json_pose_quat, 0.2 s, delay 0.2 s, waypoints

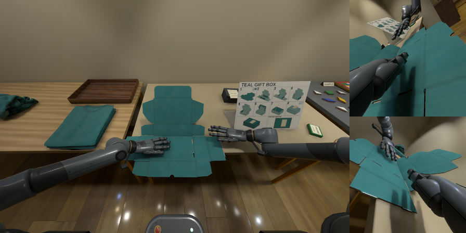R 514 -281 784, 15 40 -90, 34 84 43, 27, tips 58 103 74, 33 141 100, 6 152 102, -22 144 97. L 452 116 759, 12 -26 -96, -37 88 -29, 27, tips 58 -103 74, 33 -141 99, 6 -152 102, -22 -144 97. Base. Head 0 45. Camera 131 0 1380, 71 0 -71, 0 -100 0
{"right": {"position": [0.514, -0.281, 0.784], "rotation": [0.037, 0.184, 0.958, 0.215], "gripper": 0.027, "thumb": [0.058, 0.103, 0.074], "index": [0.033, 0.141, 0.100], "middle": [0.006, 0.152, 0.102], "ring": [-0.022, 0.144, 0.097]}, "left": {"position": [0.452, 0.116, 0.759], "rotation": [0.031, -0.194, 0.970, -0.142], "gripper": 0.027, "thumb": [0.058, -0.103, 0.074], "index": [0.033, -0.141, 0.099], "middle": [0.006, -0.152, 0.102], "ring": [-0.022, -0.144, 0.097]}, "base": [0.000, 0.000, 0.000], "head": [-0.001, 0.786]}

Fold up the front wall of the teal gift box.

{"right": {"position": [0.424, -0.280, 0.764], "rotation": [0.024, 0.123, 0.959, 0.256], "gripper": 0.028, "index": [0.033, 0.143, 0.095], "middle": [0.006, 0.153, 0.101], "ring": [-0.021, 0.143, 0.098]}, "left": {"position": [0.472, 0.121, 0.759], "rotation": [0.015, -0.073, 0.987, -0.144], "gripper": 0.026, "thumb": [0.058, -0.104, 0.073], "index": [0.033, -0.143, 0.096], "middle": [0.006, -0.153, 0.102], "ring": [-0.022, -0.143, 0.098]}}
